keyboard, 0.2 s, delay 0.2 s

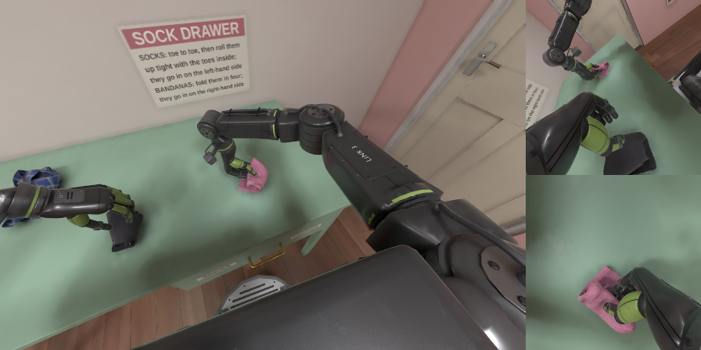R -40 500 393, 83 56 -5, -56 83 3, 6, tips 18 36 124, 20 59 126, 5 56 125, -13 51 122, -28 52 109. L -368 425 179, 0 100 1, -87 1 -49, 31, tips 15 -24 124, 21 -70 125, 4 -70 125, -12 -70 122, -28 -73 109. Base. Head -18 52. Camera 721, 0 79 61, 100 0 0

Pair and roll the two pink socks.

R> a1 j6 x6 thumb -1 -12 7 index 0 8 4 middle 0 4 1 ring 0 3 0 little -1 4 0
